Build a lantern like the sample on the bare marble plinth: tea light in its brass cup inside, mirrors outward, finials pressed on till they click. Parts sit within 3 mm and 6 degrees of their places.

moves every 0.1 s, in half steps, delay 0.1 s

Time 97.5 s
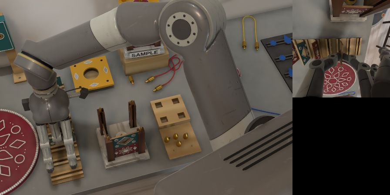C556 R443751394500599488506488401000t500490675i530610668m500510678r470607671e526634378

R568406514498590499500i500492505
R578408513500596500500i500492505
R583420504500596500500i500492504
R587434493498594499500i500492504
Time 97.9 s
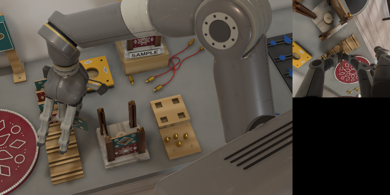C556 R457734396493599491446489416000t500490675i530602673m500510678r470608670e541617358

R575456486497584498500
R560476484498572499500
R537494489498552499500
R518504492498532499500
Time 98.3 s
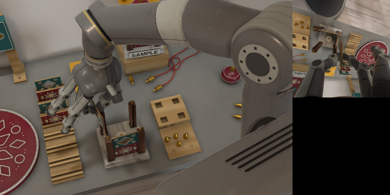C556 R472725394488599496408488462000t500490675i530595676m500510678r470608670e547610338

R507506500499514497500
R502502501499504497500
hold
R499500497
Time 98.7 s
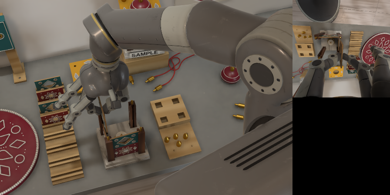C556 R474726393489599497404488473000t500490675i530595676m500510678r470608670e547610338

hold
R502510497507500504500
R505520496514500508500
R506522494512500507500
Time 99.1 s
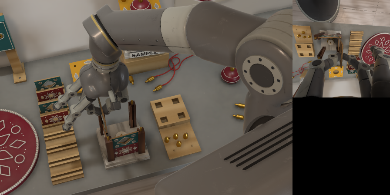C556 R474728393486599502405487472000t500490675i530595676m500510678r470608670e547610335

R503522495507500504500
R499516497
R500510496
R502508497502500501500
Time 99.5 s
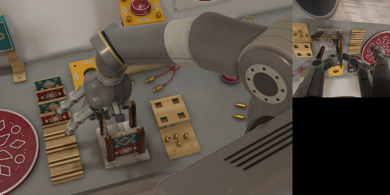C556 R474732392484599505405486472000t500490675i530595676m500510678r470608670e547609334

R500510500
R500518504497500498500
R499528509489500496500
R497536510488500497500
